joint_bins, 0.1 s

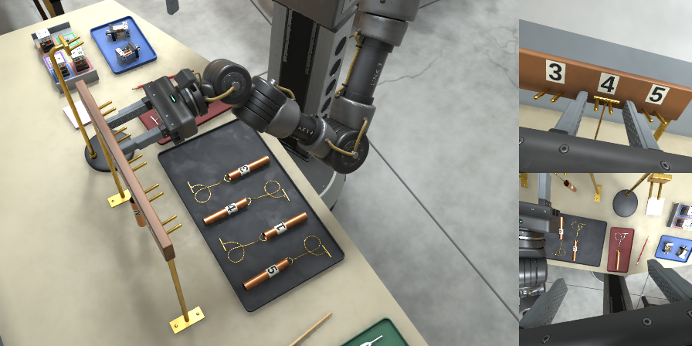R joints 138 3 -102 88 -84 48 172, 456 -34 486, 0 0 -100, 0 -100 0, 110. L joints 37 13 -32 117 -9 -59 36, 650 62 361, 92 -39 -11, -39 -92 0, 49. Torso joints 779. Base. Camera 937 527 1080, -44 -28 -85, -59 81 4

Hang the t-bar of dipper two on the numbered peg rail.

128 128 128 128 128 128 128 255 128 128 128 128 128 128 128 63 128 128 128 128
